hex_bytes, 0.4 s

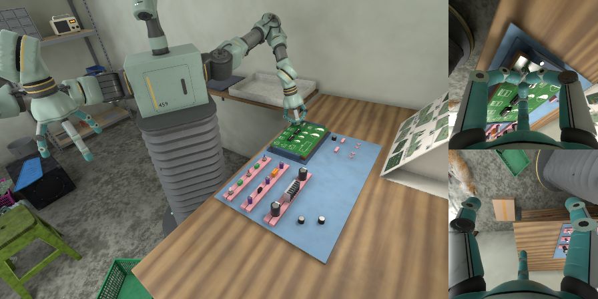R -438 306 498, 0 100 0, 96 0 28, 142, tips 0 -82 147, 71 41 147, -71 41 147. L 287 578 940, 23 96 -18, 90 -14 41, 9, tips 0 13 132, 12 -6 132, -10 -6 132. Base. Camera 624, -7 59 80, 99 12 0

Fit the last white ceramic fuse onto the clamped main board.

8008008008008008000008008008008008008008008008007CF827791800800800E628008008008087EF805800800800800800800
